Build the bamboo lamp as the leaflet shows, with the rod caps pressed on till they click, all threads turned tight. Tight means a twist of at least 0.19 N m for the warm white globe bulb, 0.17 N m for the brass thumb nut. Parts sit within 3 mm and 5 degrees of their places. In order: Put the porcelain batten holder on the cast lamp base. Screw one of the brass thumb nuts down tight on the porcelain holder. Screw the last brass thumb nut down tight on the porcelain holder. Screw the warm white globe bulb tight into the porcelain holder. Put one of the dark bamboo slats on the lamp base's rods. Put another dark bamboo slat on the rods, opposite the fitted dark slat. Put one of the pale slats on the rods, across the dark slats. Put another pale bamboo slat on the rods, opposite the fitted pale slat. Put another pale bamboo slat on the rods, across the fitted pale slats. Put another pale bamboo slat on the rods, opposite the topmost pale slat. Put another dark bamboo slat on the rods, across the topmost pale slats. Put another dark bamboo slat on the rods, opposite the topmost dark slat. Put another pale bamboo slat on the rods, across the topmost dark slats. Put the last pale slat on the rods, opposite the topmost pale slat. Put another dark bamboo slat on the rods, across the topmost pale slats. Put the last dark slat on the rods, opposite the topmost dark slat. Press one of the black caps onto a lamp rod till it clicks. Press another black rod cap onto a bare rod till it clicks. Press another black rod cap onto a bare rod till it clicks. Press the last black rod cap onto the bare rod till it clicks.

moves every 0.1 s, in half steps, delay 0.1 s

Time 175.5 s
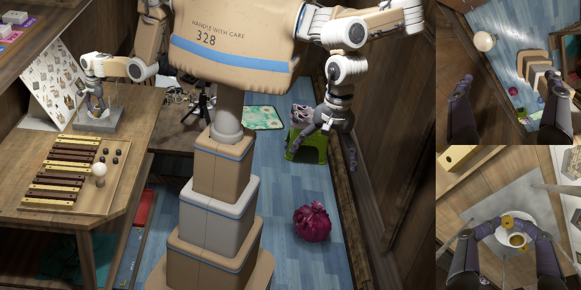C535 R395762669499600500420500559017t500481645i500515646e450688633 L580662474500600500408500540126t500575646i500426647e617585511

R502498499502416499500t500498500
R503498500500392500500i500499499
R502498503500386500500
R501498502500390500500
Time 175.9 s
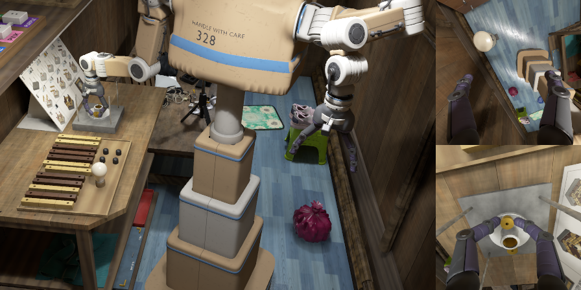C535 R395762668500600500401500514022t500478645i500517646e452688635 L580662474500600500408500540126t500575646i500426647e617585511

R501498502500398500500t500498501i500502501
R501498502498438501500t500507498i500489496
R500498503498486501500t500517494i500475489
R500498503498544501500t500524490i500467482
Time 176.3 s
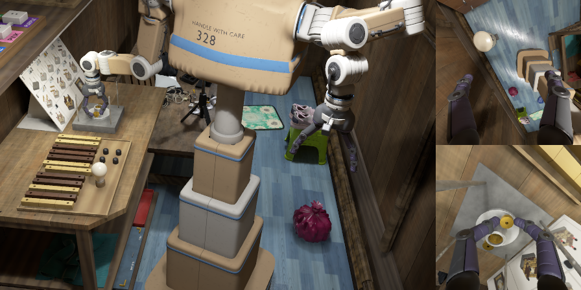C535 R395762668500600500414500449020t500479645i500515645e453688639 L580662474500600500408500540126t500575646i500426647e617585511

R500498503500584500500
R501498502499604498500t500523490i500468482
R501498502499610498500t500523490
R503498500500610500500
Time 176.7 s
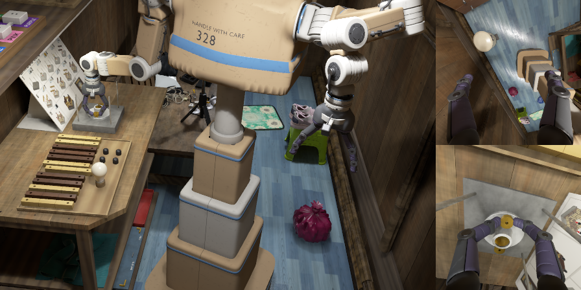C535 R395762669500600500400500496017t500480645i500514645e452688636 L580662474500600500408500540126t500575646i500426647e617585511

R502498499500604500500t500517493i500475488
R502498499500566500500t500506498i500491497
R502498499500522500500t500498500i500501500
R502498499500462500500t500498500i500501500
